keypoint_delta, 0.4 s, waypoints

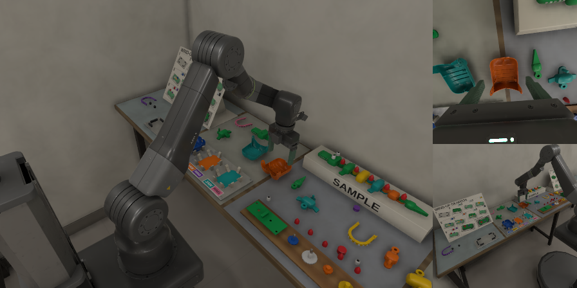R 234 727 880, 0 100 0, 59 0 -81, 91. Base. Camera 815, -1 61 80, 100 1 0

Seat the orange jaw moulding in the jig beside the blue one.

R496558499499500501499500501 B500500500
